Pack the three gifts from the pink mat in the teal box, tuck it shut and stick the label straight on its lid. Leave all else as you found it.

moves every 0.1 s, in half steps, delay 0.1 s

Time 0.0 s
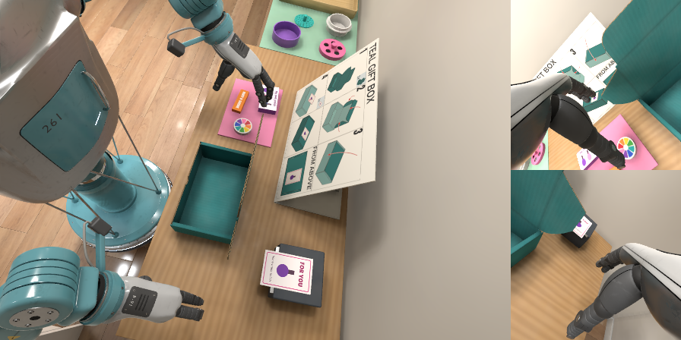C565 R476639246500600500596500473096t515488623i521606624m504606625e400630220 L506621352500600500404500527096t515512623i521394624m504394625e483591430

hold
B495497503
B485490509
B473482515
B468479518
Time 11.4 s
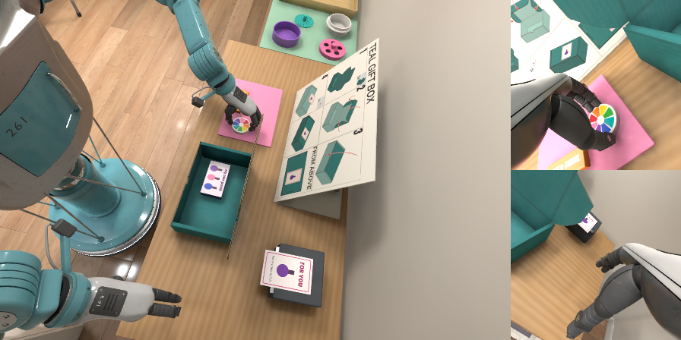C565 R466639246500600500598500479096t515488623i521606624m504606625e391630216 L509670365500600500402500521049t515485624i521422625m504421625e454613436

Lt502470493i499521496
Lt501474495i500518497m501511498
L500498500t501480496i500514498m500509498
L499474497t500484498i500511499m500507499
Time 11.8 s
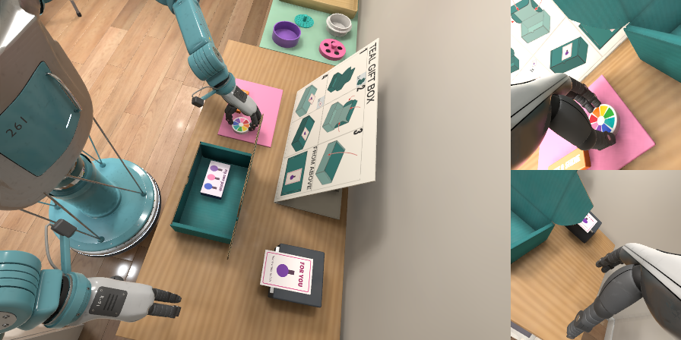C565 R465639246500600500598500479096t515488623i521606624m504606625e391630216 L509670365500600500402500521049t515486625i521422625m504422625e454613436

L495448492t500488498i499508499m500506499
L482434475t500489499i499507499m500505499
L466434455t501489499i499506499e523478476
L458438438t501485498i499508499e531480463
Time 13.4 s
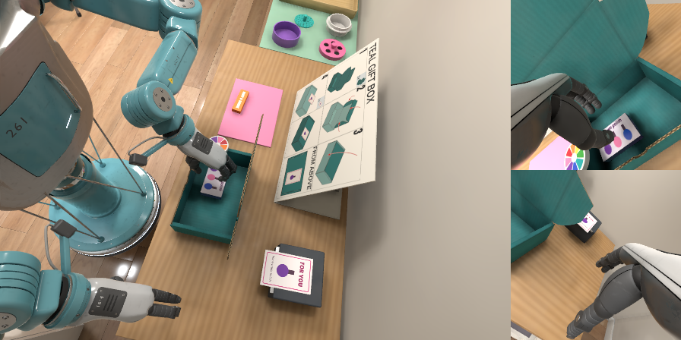C565 R465639246500600500598500479096t515488623i521606624m504606625e391630216 L490646312500600501402500521043t515482624i521424625m505424625e469606390

hold
L502500529t500503500i500496500m500496500
L504498560t500509500i500490500m500491500
L505498575t500514500i500485500m500486500
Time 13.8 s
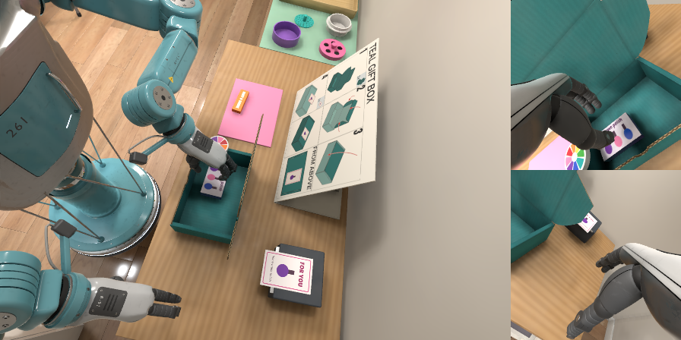C565 R465639246500600500598500479096t515488623i521606624m504606625e391630216 L490646314500600500402500521045t515483624i521423625m505423625e469607392

L505498575t500517500i500484500m500484500
L504500572i500489500
L504500568e488492567
L502500543
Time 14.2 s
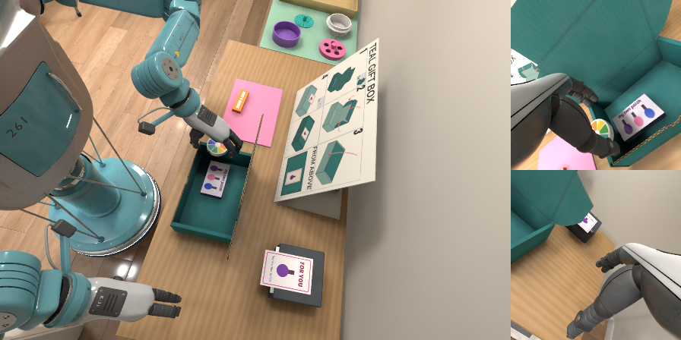C565 R466639246500600500598500479096t515488623i521606624m504606625e391630216 L491646330500600500402500521080t515501625i521405625m504406625e467608408

hold
hold
hold
L502512501t500497500i500503500m500503500
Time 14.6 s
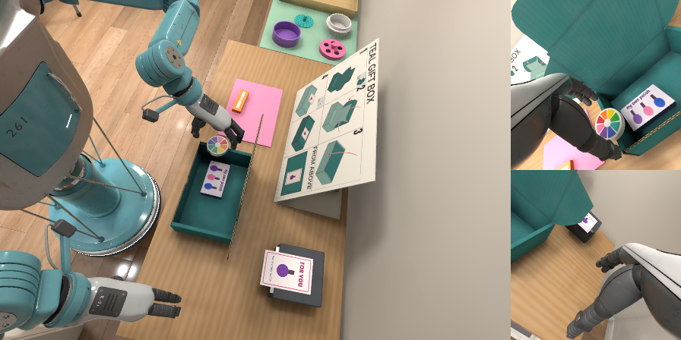C565 R465639246500600500598500479096t515488623i521606624m504606625e391630216 L492646335500600500402500521084t515503624i521404625m504404625e466606414

L502526501t500491500i500509500m500509500
L500534500t500488500i500513500m500513500
L500530500t500488500i500512500m500512500
L500518500t500489500i500511500m500511500
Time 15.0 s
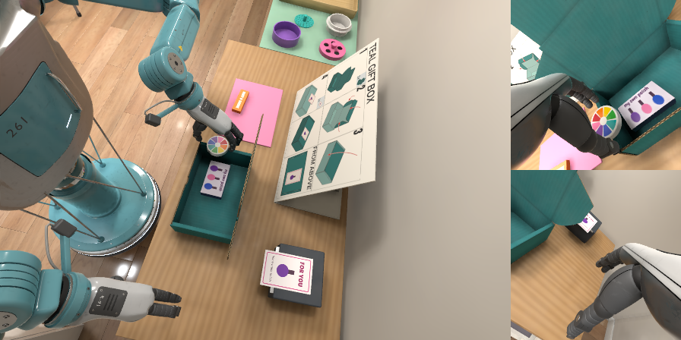C565 R466639246500600500598500479096t515488623i521606624m504606625e391630216 L492650335500600500402500521068t515495624i521413625m504412625e466609414

L500506500t500491500i500505500m500505500
Lt500502500i500504500m500505500
Lt501489499i499508499
Lt502474495i499517497m500508498
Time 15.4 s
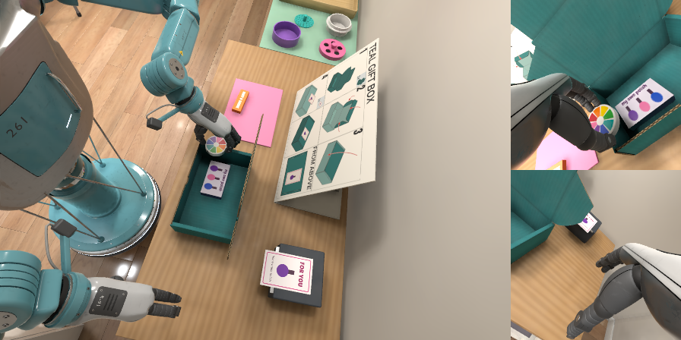C565 R466639246500600500598500479096t515488623i521606624m504606625e391630216 L492652335500600500402500521053t515488625i521421625m504421625e465610414

Lt503461490i499522495m500511497
Lt503464491
Li499523495m500513497
Lt502469493i499521496m500512498
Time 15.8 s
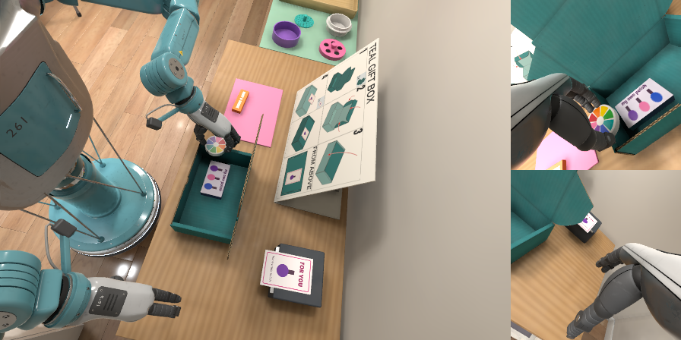C565 R465639246500600500598500479096t515488623i521606624m504606625e391630216 L492652335500600500402500521049t515486624i521423625m504422625e465610414

L501500498t502474495i500517497m501510498
L499484490t501479497i500514498m501508499
L497468477t501484498i500510499m501506499
L495478446t501493499i499505499m500502499
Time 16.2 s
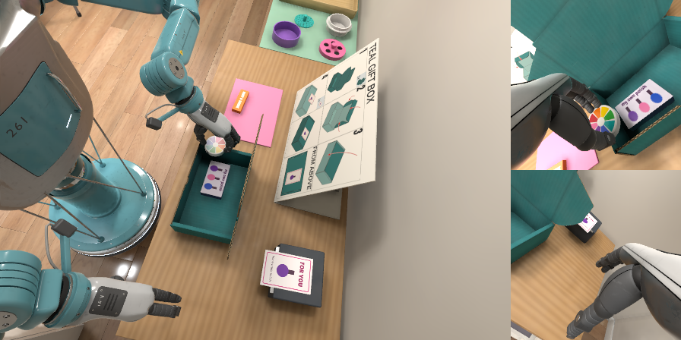C565 R466639246500600500598500479096t515488623i521606624m504606625e391630216 L492651334500600500402500521041t515481624i521426625m504425625e466609413

L491492416t499509502i500492501m500497501e515494416
L492500400t499512502i500491501m500496501e512494400
L490500418
L494500459t500504500
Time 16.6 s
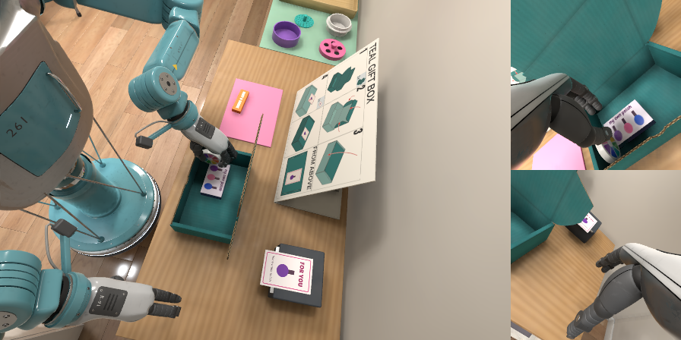C565 R466639246500600500598500478096t515488623i521606624m504606625e391630216 L490648319500600500402500521037t515478624i521427625m504426625e468608397

hold
L502500501
hold
L500500500t500501500i500499500m500499500
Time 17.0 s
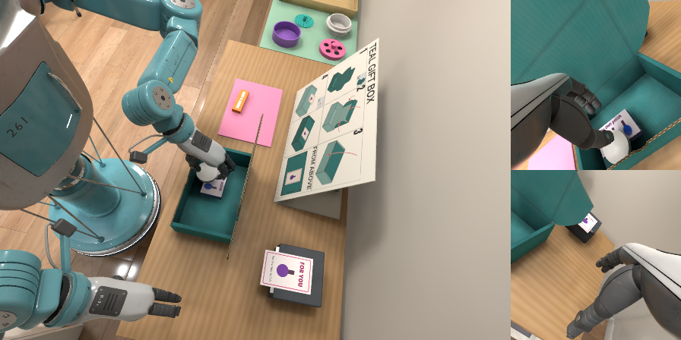C565 R466639246500600500598500479096t515488623i521606624m504606625e391630216 L489648314500600500402500521043t515482624i521425625m504425625e469608392

L498500503500514500500t500506500i500493500m500493500
L495502509500534500500t500512500i500488500m500488500
L494502510500546500500t500515500i500485500m500485500
L496502511500550500500
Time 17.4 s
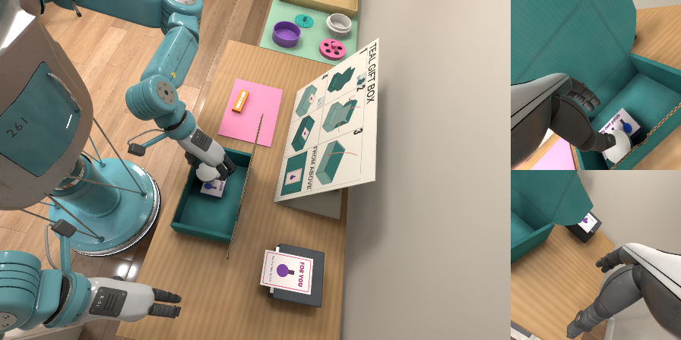C565 R466639246500600500598500479096t515488623i521606624m504606625e391630215 L489648315500600500407500536060t515490624i521416625m504416625e469608395

L496502511500550500500
L493502512499548502500
L493502512499548502500e495490544
L496502511500548500500
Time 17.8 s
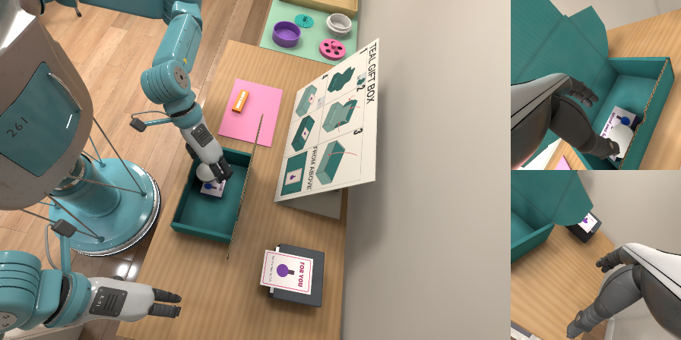C565 R466639246500600500598500479096t515488623i521606624m504606625e391630215 L487648317500600500426500567076t515499624i521408625m504408625e468608405

L496502511500548500500
L496504511499548502500
L496504511499548502500
L495506509500546500500
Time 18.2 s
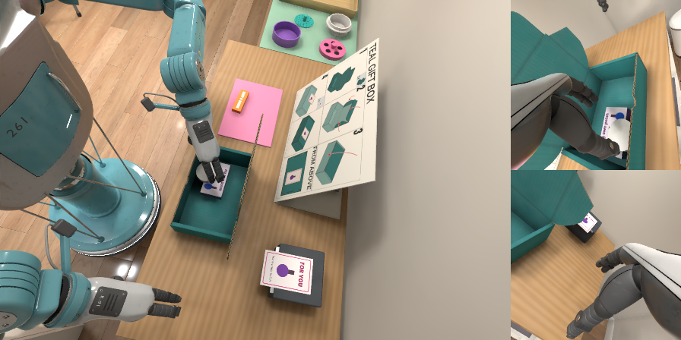C565 R466639246500600500598500479096t515488623i521606624m504606625e391630215 L486649319500600500454500589076t515499624i521408625m504408625e467606412

L495516509500540500500
L496530507500534500500
L497544505500522500500
L499554502500510500500
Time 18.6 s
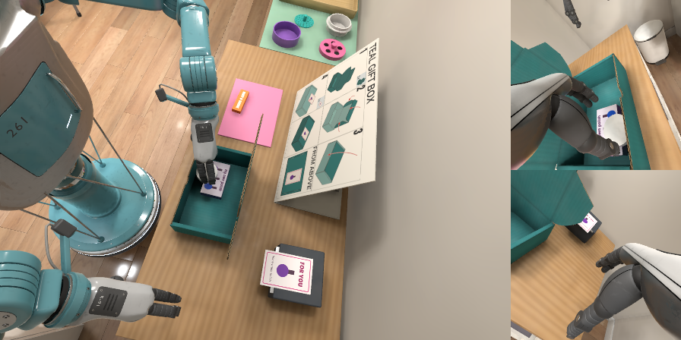C565 R465639246500600500598500479096t515488623i521606624m504606625e391630215 L486654321500600500480500598076t515499624i521408625m504408625e466608415

L499550502
L500540500
L500532500
L500524500
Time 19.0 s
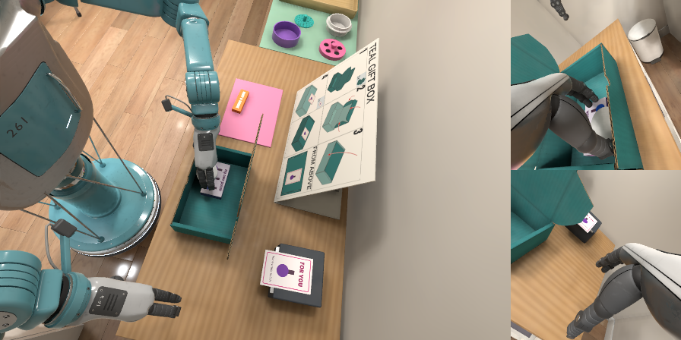C565 R466639246500600500598500479096t515488623i521606624m504606625e391630215 L485663321500600500483500598076t515499624i521408625m504408625e464613414

L500516500
L500506500
hold
hold
Lt500498500i500502500m500501500
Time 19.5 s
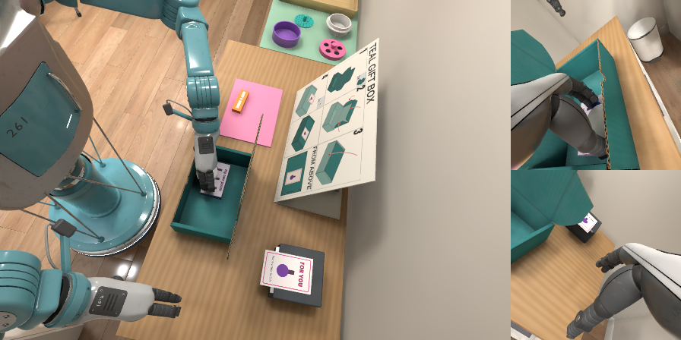C565 R466639246500600500598500479096t515488623i521606624m504606625e391630216 L485666321500600500483500598076t515499624i521408625m504408625e464615414

Lt500493500i500507500m500507500
Lt500487500i500513500m500512500
Lt500488500i500513500m500512500
Lt500499500i500501500m500501500
Lt501490499i500506499m500503499
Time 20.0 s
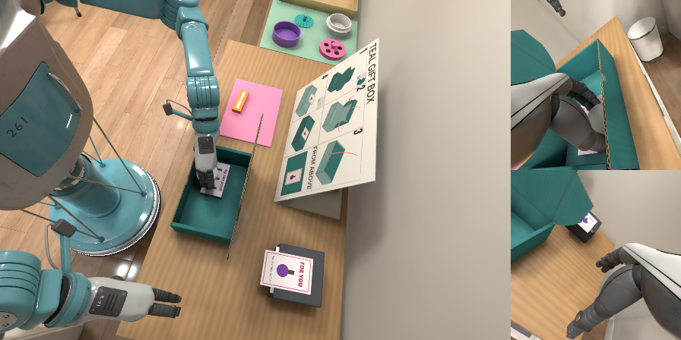C565 R466639246500600500598500479096t515488623i521606624m504606625e391630216 L485666321500600500483500598054t515488624i521420625m504419625e464615414

Lt502475496i500515498m500507499
Lt503462490i499525495m500513497
Li499524495
Lt503464490i499526494m500515497
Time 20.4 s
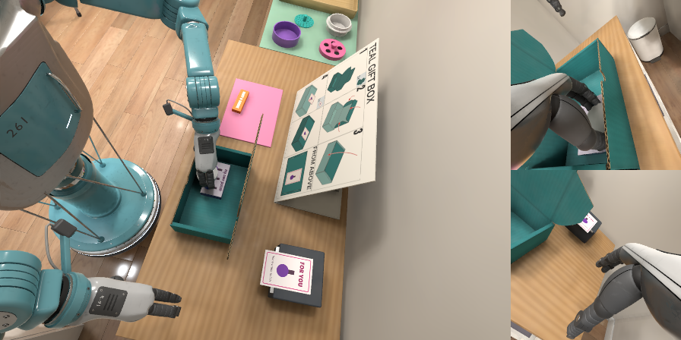C565 R466639246500600500598500479096t515488623i521606624m504606625e391630215 L485666321500600500483500598050t515485624i521421625m504419625e464615414

Lt503466491i499525495m500514497
Lt503469492i499522496m501513498
Lt502472494i499519497m501510498
Lt501476496i500516498m501508499
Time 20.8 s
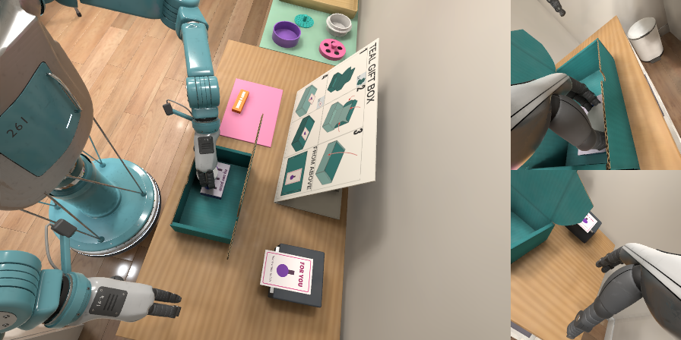C565 R466639246500600500598500479096t515488623i521606624m504606625e391630215 L485666321500600500483500598050t515485624i521421625m504420625e464615414

Lt501480497i500513498m500507499
Lt501483497i500512498
Lt501484498i499511499m500506499
Lt501482497i499511498
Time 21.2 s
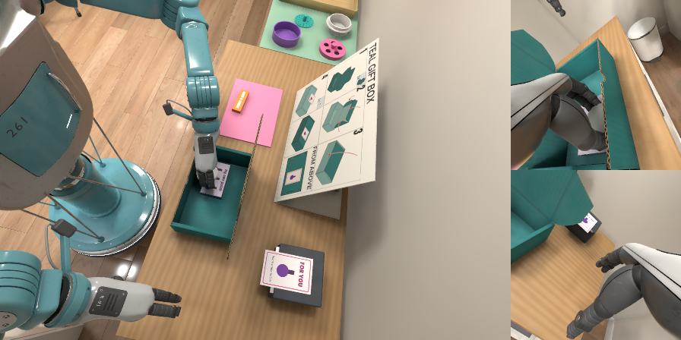C565 R466639246500600500598500479096t515488623i521606624m504606625e391630215 L485666321500600500483500598051t515486624i522421625m504420625e464615414

Lt501478496i499514497m501508498
L502490497500498500500t502475495i499516497m501509498e505488496
L506478490500496500500t502474495i499517497
L508476479500486500500
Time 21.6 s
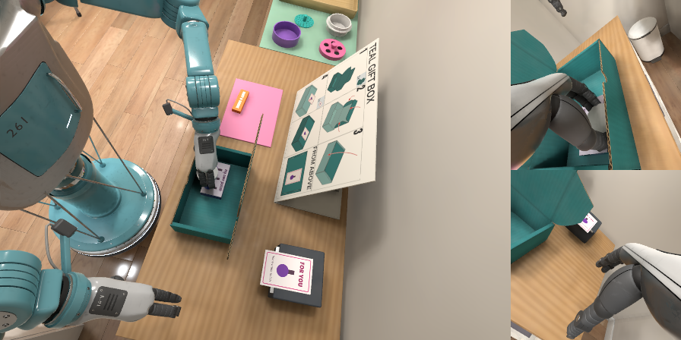C565 R466639246500600500598500479096t515488623i521606624m504606625e391630216 L486664321500600500482500598050t515486624i521422625m504420625e464614414

L508488467500470500500
L506496462500460500500
L504500461500458500500
L506500462500458500500
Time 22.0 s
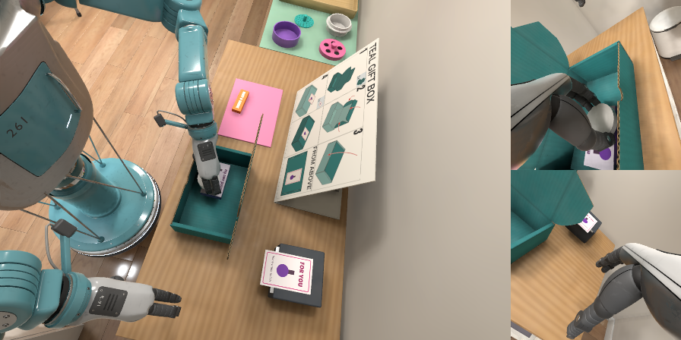C565 R466639246500600500598500479096t515488623i521606624m504606625e391630216 L487662314499600500460500592050t515486624i521422625m504420625e466613409

L506500462500458500500
L504500461499456497500
L504500461499456497500
L504500461500458500500
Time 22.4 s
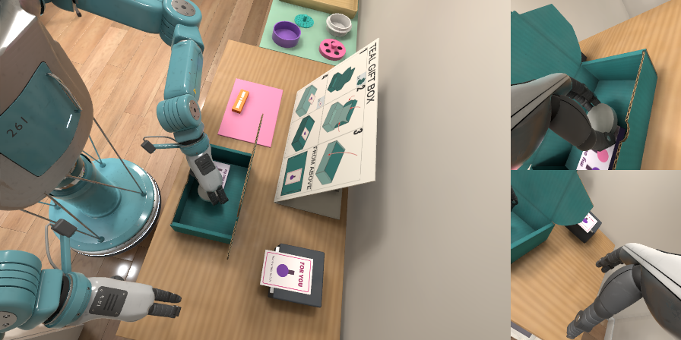C565 R466639246500600500598500479096t515488623i521606624m504606625e391630216 L488662306500600500434500575050t515486624i521422625m504420625e466615399

L504502461500458500500e497502438
L505508464500460500500
L504518465501464498500
L501532475500476500500
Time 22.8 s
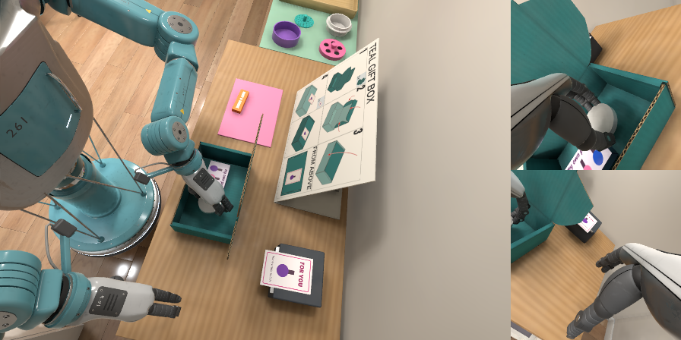C565 R466639246500600500598500479096t515488623i521606624m504606625e391630216 L490663298499600500414499552050t515486624i521422625m504420625e465617386

L499538486
L500536496
L499526497
L500516500
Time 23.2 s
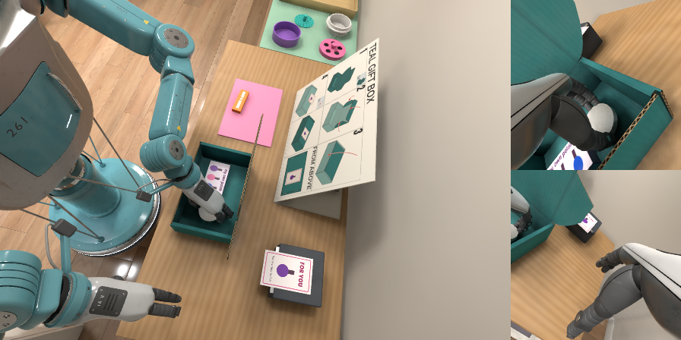C565 R466639246500600500598500479096t515488623i521606624m504606625e391630216 L490671295499600500411499545050t515486624i521422625m504420625e463621380

hold
L499504502
hold
Lt501477496i500514498m500508499
Lt500489499i500506500m500503500
L500502500t500501500i499500500m500499500
Lt500501500i500499500
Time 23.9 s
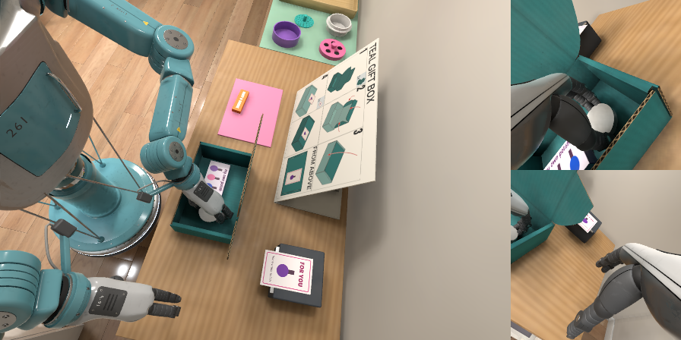C565 R465639246500600500598500479096t515488623i521606624m504606625e391630216 L489672295500600500411500545051t515487624i521421625m504420625e462622380

Lt500501500i500498500m500498500
L500500500t500501500i500497500m500497500
L499496502t500502500i500496500m500496500
L499476502t500503500i500496500m500496500
L496450502t500502500m500499500
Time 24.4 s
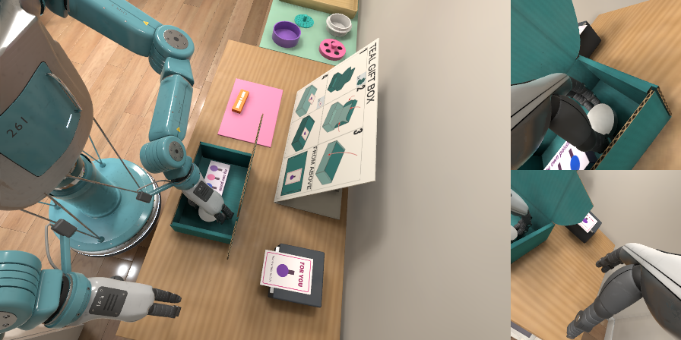C565 R466639246500600500598500479096t515488623i521606624m504606625e391630216 L489671295500600500411500545058t515490624i521418625m504416625e462621380

L490424506i500499500e516462505
L485406510t500499500e519452507
L491408532e520456526
L499426560e518466552
